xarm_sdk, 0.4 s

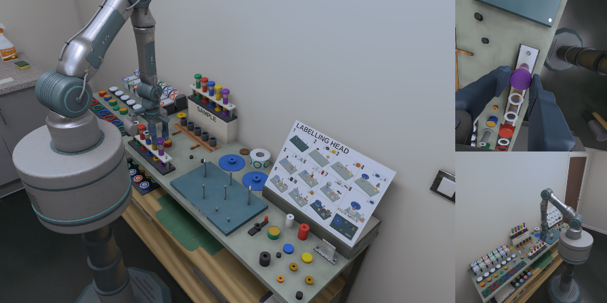R 374 68 1017, 0 0 -100, -100 5 0, 37. Base. Camera -286 -1028 1902, 57 56 -60, 71 -70 2
arm.set_servo_cartesian([373.8, 68.0, 1017.1, 179.9, 0.0, -93.1])
arm.set_gripper_position(349)
base.move(0.0, 0.0, 0.0)

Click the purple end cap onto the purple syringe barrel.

arm.set_servo_cartesian([373.2, 67.8, 998.1, 180.1, 0.0, -93.1])
arm.set_gripper_position(263)
base.move(-0.1, 0.1, 0.0)
